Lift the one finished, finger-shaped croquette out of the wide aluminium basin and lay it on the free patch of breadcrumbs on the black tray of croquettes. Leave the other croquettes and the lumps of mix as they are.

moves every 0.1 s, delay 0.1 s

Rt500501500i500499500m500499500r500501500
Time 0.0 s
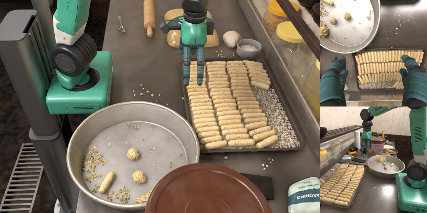C545 R527632430500600500496500600126t518426647i518574647m482574647r482426647e457548452

R498501496500503500500t500512500i500488500m500488500r500512500
R496501489500507500500
R493502481500511499500t500510499i500490499m500490499r500510499
R491503475500515499500t500506499i500490499m500490499r500510499
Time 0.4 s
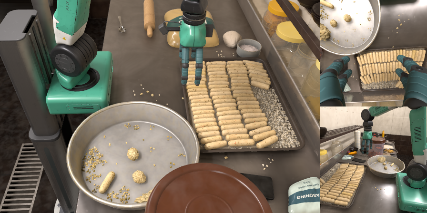C545 R526632427500600500503500600109t518438647i518562647m482562647r482438647e457548452

R488504472500518500500t500505500i500489500m500489500r500511500
R486504471500519500500t500505500i500488500m500488500r500512500
R485504471499519499500t500507500i500488500m500488500r500512500
R484503471499519499500t500508500i500488500m500488500r500512500
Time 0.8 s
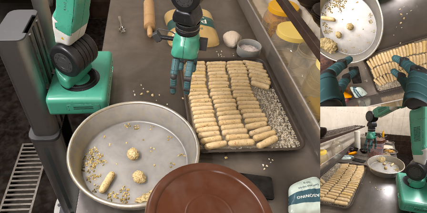C545 R521633416501600500528499596088t518445646i518549647m482549647r482451647e456548449

R482504471499520500500t500509500i500488500m500488500r500512500
R482505472499519500500t500509500i500488500m500488500r500512500
R481505473499519500500t500509500i500494500m500494500r500506500
R480505474500520499500t500509500i500495500m500495500r500505500
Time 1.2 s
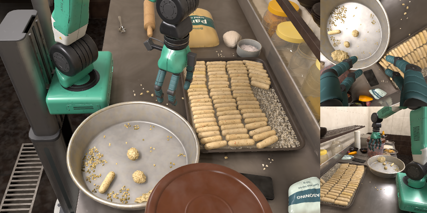C545 R513635404502600499553500585062t518456646i518535647m482535647r482465647e454548446

R479506474500520499500t500512500i500496500m500496500r500504500
R479506475499519500500t500504500i500492499m500492499r500508499
R478507476499519500500t500516496i500473492m500473492r500527492
R477507477499519500500t500506499i500493499m500493499r500507499
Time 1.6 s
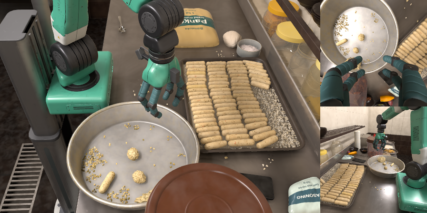C545 R505638393502600498575500566044t518467646i518527646m482527646r482473646e452548443

R476508478499519500500t500500501i500508502m500508502r500492502
R475509479499520500500t500495502
R475511480499520500500
R475512481499520500500
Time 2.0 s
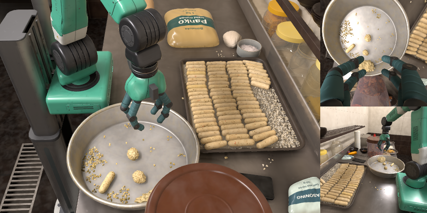C545 R495641384502600497590499543042t518470646i518528646m482528646r482472646e450548440

R475513482499519500500
R475514484499519500500
R475516485499519500500
R475518486499520501500
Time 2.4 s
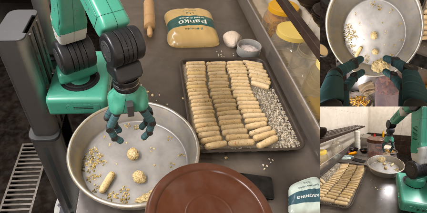C545 R484647376501600495599499516044t518470646i518530647m482530647r482470647e449548437

R476520487499519501500
R478522489499519500500
R479524491499520500500
R481526492499520501500
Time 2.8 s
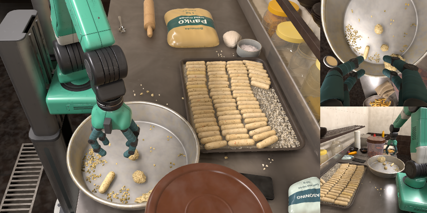C545 R475655371500600494599500488044t518470646i518530647m482530647r482470647e448550432

R484530493499518501500
R486533494499517500500
R489535496499512500500
R492536498
